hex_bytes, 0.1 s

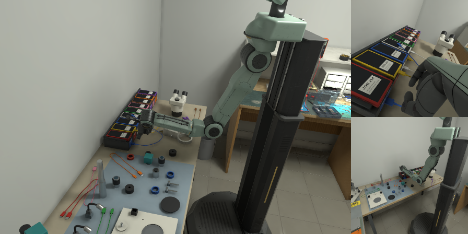R -151 912 1277, -27 96 6, 22 0 98, 6, tips 22 39 129, 24 74 131, 8 53 90, -13 49 80. Base. Camera 1745, 3 52 86, 100 -6 0

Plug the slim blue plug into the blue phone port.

8948DA7FC7C28148DDF3A800800800800800800800800800800800800800800800
